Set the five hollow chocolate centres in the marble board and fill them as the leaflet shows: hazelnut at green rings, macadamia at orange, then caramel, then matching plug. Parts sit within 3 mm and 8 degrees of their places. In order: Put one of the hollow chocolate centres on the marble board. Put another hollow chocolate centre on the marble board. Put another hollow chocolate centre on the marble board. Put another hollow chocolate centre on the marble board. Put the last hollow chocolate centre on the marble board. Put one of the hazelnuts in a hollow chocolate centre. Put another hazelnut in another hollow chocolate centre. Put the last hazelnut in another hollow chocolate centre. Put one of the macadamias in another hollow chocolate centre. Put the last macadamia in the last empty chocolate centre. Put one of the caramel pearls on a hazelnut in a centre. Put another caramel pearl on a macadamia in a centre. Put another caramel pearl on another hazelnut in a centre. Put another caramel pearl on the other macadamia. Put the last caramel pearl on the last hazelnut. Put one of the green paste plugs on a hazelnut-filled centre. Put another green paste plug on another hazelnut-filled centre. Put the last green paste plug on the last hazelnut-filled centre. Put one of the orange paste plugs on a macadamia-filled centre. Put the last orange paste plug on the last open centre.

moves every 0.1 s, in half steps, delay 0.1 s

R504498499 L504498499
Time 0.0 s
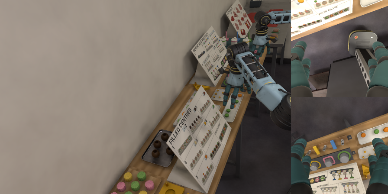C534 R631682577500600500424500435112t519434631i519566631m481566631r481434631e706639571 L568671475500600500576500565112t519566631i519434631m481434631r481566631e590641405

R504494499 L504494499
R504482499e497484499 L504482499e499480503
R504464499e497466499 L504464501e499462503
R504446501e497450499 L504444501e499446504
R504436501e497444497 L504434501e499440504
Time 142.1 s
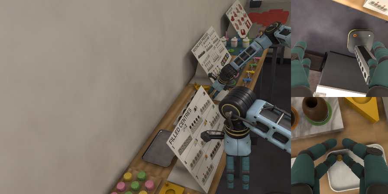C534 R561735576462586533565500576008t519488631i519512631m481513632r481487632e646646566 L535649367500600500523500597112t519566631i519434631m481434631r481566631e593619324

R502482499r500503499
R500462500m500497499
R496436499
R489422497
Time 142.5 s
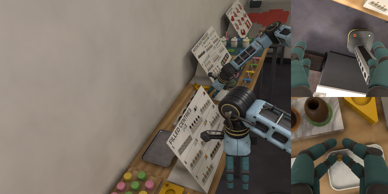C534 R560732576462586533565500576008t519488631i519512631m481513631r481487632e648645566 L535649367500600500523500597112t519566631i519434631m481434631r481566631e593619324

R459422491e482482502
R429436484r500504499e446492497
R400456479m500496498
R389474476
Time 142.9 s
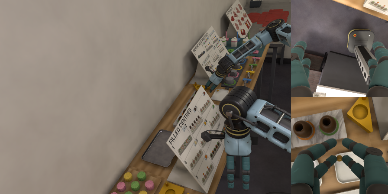C534 R553720574462586533565500576008t519488631i519512631m481513631r481487632e642643566 L536649367500600500523500597112t519566631i519434631m481434631r481566631e593619324

R389486476r500504498
R397494476500500500500
R415496478
R433496482m500496499
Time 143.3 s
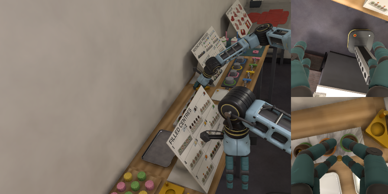C534 R535718571463587533565500576008t519488631i519512631m481512631r481487631e626645562 L535649367500600500523500597112t519566631i519434631m481434631r481566631e593619323

R459498491
hold
Rr500505499
hold
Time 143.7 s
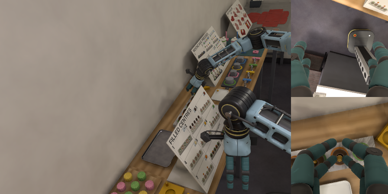C534 R527718569463587533565500576008t519488631i519512631m481513631r481487631e621646560 L535649367500600500523500597112t519566631i519434631m481434631r481566631e593619323

hold
Rr500505498
R502500499m500495498
R506508498
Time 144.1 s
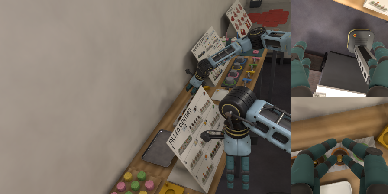C534 R527718569462587533565500576008t519488631i519512631m481513631r481488631e621646560 L535649367500600500523500597112t519566631i519434631m481434631r481566631e593619323

R509520495501498502500
R509528495
R508528497
R504518499
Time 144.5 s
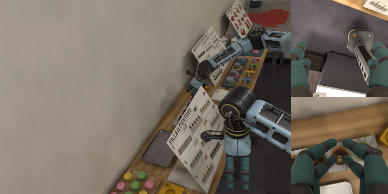C534 R528721568461586533565500576008t519488631i519512631m481513631r481488631e621648560 L535649367500600500523500597112t519566631i519434631m481434631r481566631e593619323

hold
Rm500495498
hold
Rm500494498
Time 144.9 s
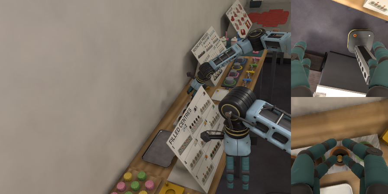C534 R528723568461586533565500576008t519488631i519512631m481512631r481488631e621648560 L535649367500600500523500597112t519566631i519434631m481434631r481566631e593619323

hold
Rt500494500i500506500m500501499r500498498
Rm500502499r500497498
Rm500503499r500497498
Rm500503499r500497499
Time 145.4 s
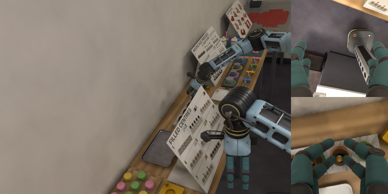C534 R528723568461586533565500576019t519482631i519517631m481514630r481485630e621648560 L535649367500600500523500597112t519566631i519434631m481434631r481566631e593619323

Rm500504501r500497501
hold
hold
Rr500499501
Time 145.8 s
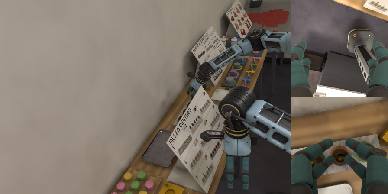C534 R528723568461586533565500576020t519482631i519518631m481517631r481482630e621648560 L535649367500600500523500597112t519566631i519434631m481434631r481566631e593619323

hold
R512492504500496500500
R523480511500492500500
R541476520500480500500
R556478528500468500500
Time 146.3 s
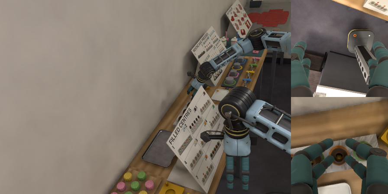C534 R530721569460586532563500578020t519482631i519518631m481518631r481482631e625647561 L535649367500600500523500597112t519566631i519434631m481434631r481566631e593619323

R563486531500458500500
R561492532500454500500
R556496530499452498500
R553498526499452498500
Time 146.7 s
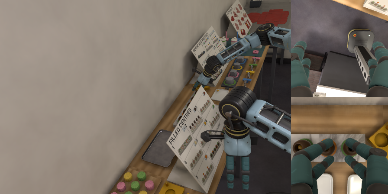C534 R540719574454586522543500590020t519482631i519518631m481518631r481482631e638644565 L535649367500600500523500597112t519566631i519434631m481434631r481566631e593619323

R551498525499452498500
R550498523498452501500
R550498523498452501500
R550500523500452500500
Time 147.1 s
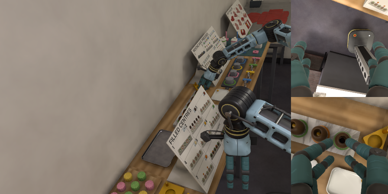C534 R548719578451587509517500599020t519482631i519518631m481518631r481482631e647642567 L535649367500600500523500597112t519566631i519434631m481434631r481566631e593619324

R550500523500450500500
R550500523500450500500
R553502525500450500500
R553504525500452500500
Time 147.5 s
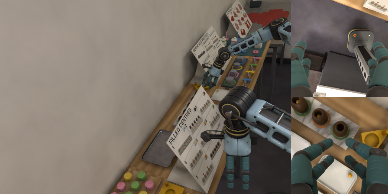C534 R556719581451587495489500599020t519482631i519518631m481518631r481482631e652641567 L535649367500600500523500597112t519566631i519434631m481434631r481566631e593619324

R558508527500452500500
R560514528500452500500
R553528525500456500500
R540542518500466500500
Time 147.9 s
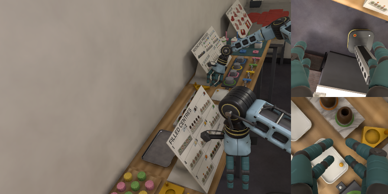C534 R565721586454587482463500593020t519482631i519518631m481518631r481482631e654642566 L535649367500600500523500597112t519566631i519434631m481434631r481566631e593619324

R525538511500478500500
R514524504500488500500
hold
hold
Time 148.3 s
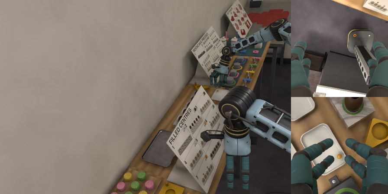C534 R569727588457587476451500587020t519482631i519518631m481518631r481482631e652643566 L535649367500600500523500597112t519566631i519434631m481434631r481566631e593619324

hold
hold
R499514498500494500500
R499528496501490502500
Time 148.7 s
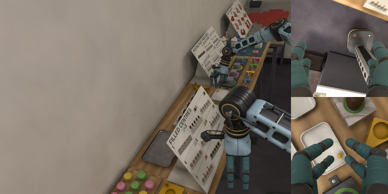C534 R570727587457587476451500587020t519482631i519518631m481518631r481482631e652644566 L535649367500600500523500597112t519566631i519434631m481434631r481566631e593619324

R501536496501488502500
R503534495
R505522490
R508510487
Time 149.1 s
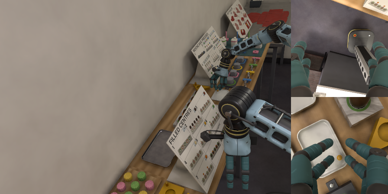C534 R569733587458586473446500584020t519482631i519518631m481518631r481482631e649646566 L535649367500600500523500597112t519566631i519434631m481434631r481566631e593619324

R511502482
R513498481
R513498481
R513498483
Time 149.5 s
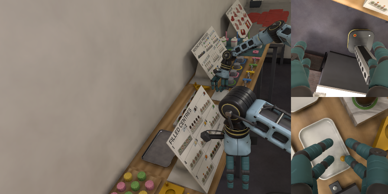C534 R571733584457586473446499584020t519482631i519518631m481518631r481482631e651645566 L535649367500600500523500597112t519566631i519434631m481434631r481566631e593619324

R509490489
R504480494
R499466503
R495460510
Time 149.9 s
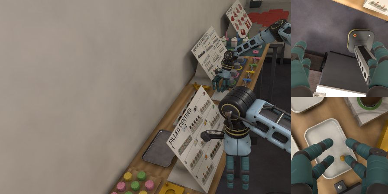C534 R572732583457587473446499584020t519482631i519518631m481518631r481482631e653644566 L535649367500600500523500597112t519566631i519434631m481434631r481566631e593619324

R495468510
R497482505
hold
hold
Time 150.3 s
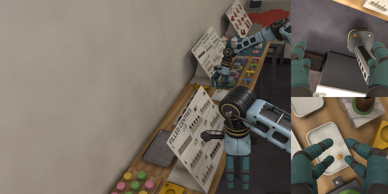C534 R571727584458587473446500584020t519482631i519518631m481518631r481482631e654643566 L535649367500600500523500597112t519566631i519434631m481434631r481566631e593619324

hold
R500496500500514500500
R500496500500530500500
R500496500500542500500
R502498499500546500500
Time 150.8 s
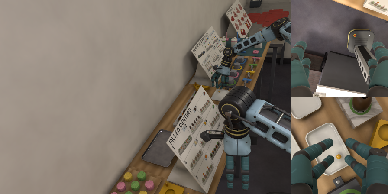C534 R571727584455587478454500589020t519482631i519518631m481518631r481482631e656642566 L535649367500600500523500597112t519566631i519434631m481434631r481566631e593619324

R502498499500546500500
R500498500500544500500
R500498500500532500500
hold
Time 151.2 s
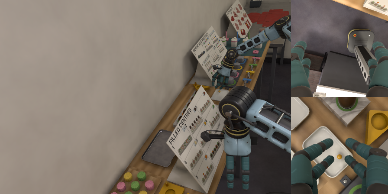C534 R570727585451587490479500598020t519482631i519518631m481518631r481482631e659640566 L535649367500600500523500597112t519566631i519434631m481434631r481566631e593619324

hold
hold
hold
hold
R502512499498508501500
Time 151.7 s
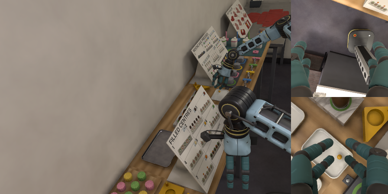C534 R570727585451587492483500599020t519482631i519518631m481518631r481482631e659640566 L535649367500600500523500597112t519566631i519434631m481434631r481566631e593619324

R502526499498516501500
R502536499498516501500
R502538499501512502500
R504532499
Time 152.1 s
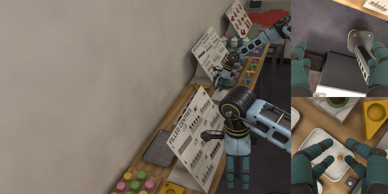C534 R570732585450587495491501600020t519482631i519518631m481518631r481482631e658642566 L535649367500600500523500597112t519566631i519434631m481434631r481566631e593619324

R504526499
hold
hold
R502502499
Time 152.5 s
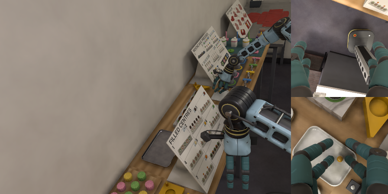C534 R571735585450586496492500600020t519482631i519518631m481518631r481482631e657643566 L535649367500600500523500597112t519566631i519434631m481434631r481566631e593619324

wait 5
Rm500501500
hold
hold
Rt500505500i500494500m500495500r500505500
hold
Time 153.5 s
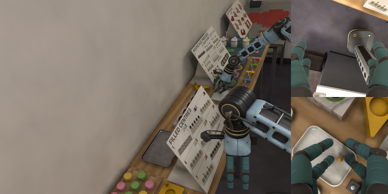C534 R571735585450586496492500600019t519483631i519517631m481517631r481482631e657643566 L535649367500600500523500597112t519566631i519434631m481434631r481566631e593619324

Rr500505500
Ri500496498m500497499r500503499
Rt500503499i500494498m500495498r500505498
Rt500503499
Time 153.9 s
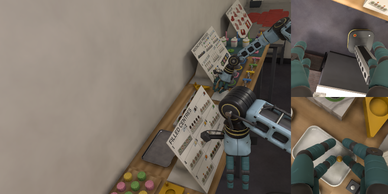C534 R571735585450586496492500600008t519487631i519511630m481513631r481487631e657643566 L535649367500600500523500597112t519566631i519434631m481434631r481566631e593619324

hold
Rm500496499r500504499
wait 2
R501480497
R499458498
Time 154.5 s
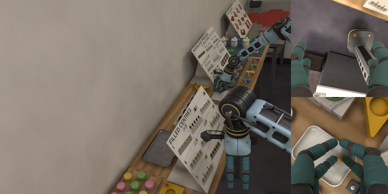C534 R571735585450586496492500600002t519489630i519508629m481513631r481487631e657642566 L535649367500600500523500597112t519566631i519434631m481434631r481566631e593619324

R491430499500504500500
R478414497500510500500
R449420494499522498500
R418438489499532498500
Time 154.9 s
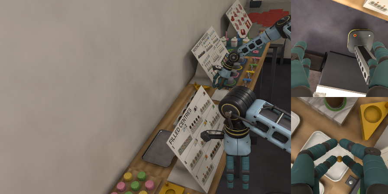C534 R568724585450586498495500600002t519489630i519507629m481513631r481487631e660640566 L535649367500600500523500597112t519566631i519434631m481434631r481566631e593619324

R397462488500542500500
R388478487500544500500
R388488487501544502500
R392492486503540501500
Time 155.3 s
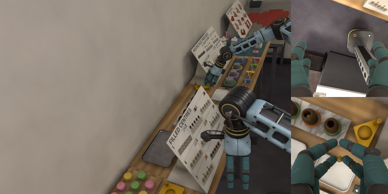C534 R552718584451587508517501598002t519489630i519507629m481513631r481487631e648644566 L535649367500600500523500597112t519566631i519434631m481434631r481566631e593619324

R407496487503530501500
R424498488503520501500e421514484
R453498491
hold
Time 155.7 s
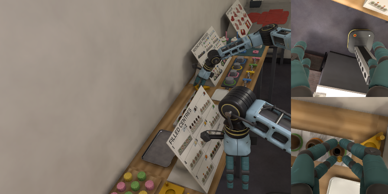C534 R537718582453587516534500594002t519489630i519507629m481513631r481487631e635647564 L535649367500600500523500597112t519566631i519434631m481434631r481566631e593619323

R495498497500502500500
hold
hold
hold
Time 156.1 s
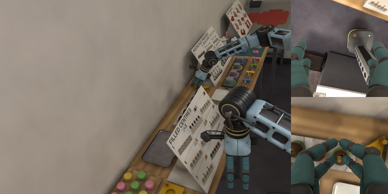C534 R535718582454587517535500594002t519489630i519507629m481513631r481487631e633647564 L535649367500600500523500597112t519566631i519434631m481434631r481566631e593619323

R504512501501500502500
R506524500
R508530499503500501500
R506528498
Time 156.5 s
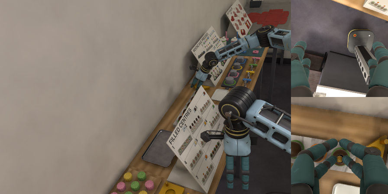C534 R535721582453587517535500594002t519489630i519507629m481513631r481487631e633648564 L535649367500600500523500597112t519566631i519434631m481434631r481566631e593619323

R504518499
hold
hold
hold
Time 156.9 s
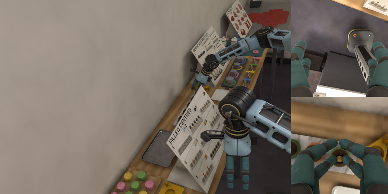C534 R536723582453586518535500594002t519489630i519507629m481513631r481487631e633649564 L535649367500600500523500597112t519566631i519434631m481434631r481566631e593619323

hold
Rt500499500i500501500m500497499r500503499
Rt500497501i500505501m500500499r500500499
Rt500494501i500509501m500504500r500496500
Rt500494501i500510502m500505501r500495501
Ri500507501m500505501r500495501
hold
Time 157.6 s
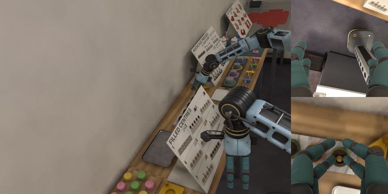C534 R536723582453586518535500594016t519484631i519516631m481516631r481484631e633649564 L535649367500600500523500597112t519566631i519434631m481434631r481566631e593619323

Rt500499500m500501500r500499500
hold
hold
R507486489t500494500i500506500m500506500r500494500
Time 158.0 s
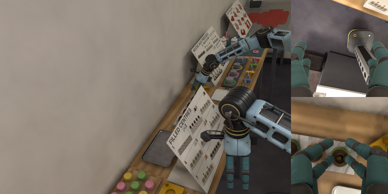C534 R536723582453586518535500594020t519482631i519518631m481518631r481482631e633649564 L535649367500600500523500597112t519566631i519434631m481434631r481566631e593619323

R515474476500498500500
R528472451500492500500t500495500
R542476429500486500500
R553486406498480501500
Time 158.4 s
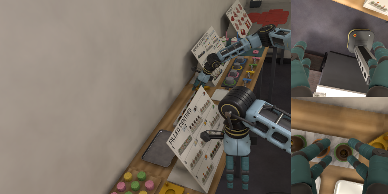C534 R539720575452586517532499595031t519476631i519523631m481524631r481476631e638646565 L535649367500600500523500597112t519566631i519434631m481434631r481566631e593619323

R559492394498474501500
R563496386497468499500
R564498383499466498500
R564500383499464498500
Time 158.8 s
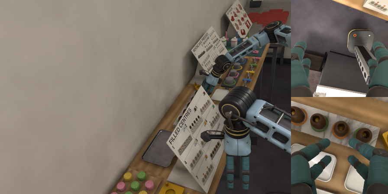C534 R548718557450586509516499599031t519476631i519524631m481524631r481476631e647644566 L535649367500600500523500597112t519566631i519434631m481434631r481566631e593619323

R564502383497464499500
R564502383497464499500
R563506386497466499500
R562514390497470499500
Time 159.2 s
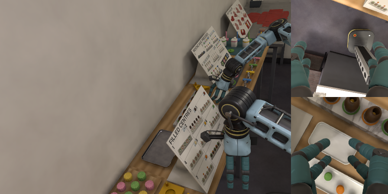C534 R558719538450586499497499600031t519476631i519524631m481524631r481476631e652643566 L535649367500600500523500597112t519566631i519434631m481434631r481566631e593619323

R555524401497474499500
R542536425497482499500
R526542453498488501500
R515534476
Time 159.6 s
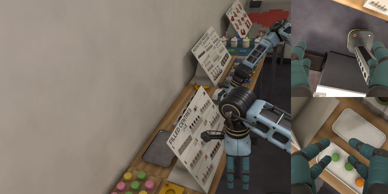C534 R566724525450586492485500599031t519476631i519524631m481524631r481476631e652645566 L535649367500600500523500597112t519566631i519434631m481434631r481566631e593618324

hold
hold
hold
hold
hold
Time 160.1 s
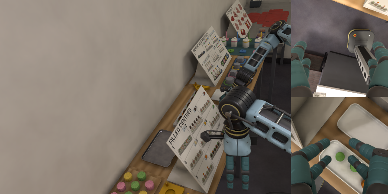C534 R566726523450586491484501599031t519476631i519524631m481524631r481476631e651646566 L535649367500600500523500597112t519566631i519434631m481434631r481566631e593619323

hold
hold
R501498502
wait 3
R502514499502500499500
R502528499
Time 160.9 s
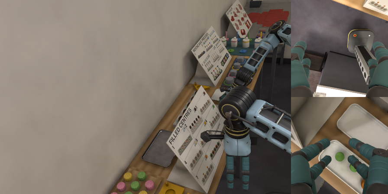C534 R566726524450586491484501599031t519476631i519524631m481524631r481476631e651646566 L535649367500600500523500597112t519566631i519434631m481434631r481566631e593619323

R501538497
R501538497
R502532499
R502526499
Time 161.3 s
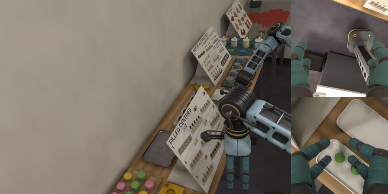C534 R566732523451587492484500599031t519476631i519524631m481524631r481476631e649648566 L535649367500600500523500597112t519566631i519434631m481434631r481566631e593619323

R502516499
hold
hold
hold
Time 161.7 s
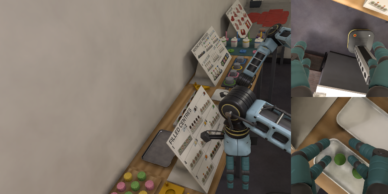C534 R566735523451587492484500599031t519476631i519524631m481524631r481476631e648649566 L535649367500600500523500597112t519566631i519434631m481434631r481566631e593619323

hold
Rt500505500i500495500m500495500r500505500
hold
Rt500505500i500495500m500495500r500505500
Rt500502499i500496499m500496499r500504499
Rt500504499i500494498m500494498r500506498
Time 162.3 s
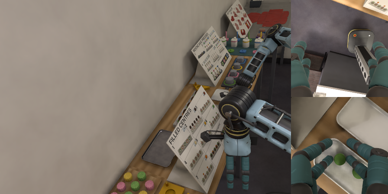C534 R566735523451587492484500599022t519481631i519519631m481519631r481481631e648649566 L535649367500600500523500597112t519566631i519434631m481434631r481566631e593619323

Rt500502499i500497499m500497499r500503499
Rt500503500i500496499m500495499r500505499
hold
Rt500501500
Rt500498500i500503501m500499500r500501500
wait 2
R502478499t500499501m500499500r500501500
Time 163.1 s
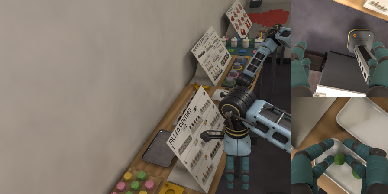C534 R566735523451587492484500599018t519483630i519517631m481518631r481482631e648649566 L535649367500600500523500597112t519566631i519434631m481434631r481566631e593619323

R500456500
R487428504500498500500m500498500r500502500
R468414506500494500500
R435426513500490500500e471484501
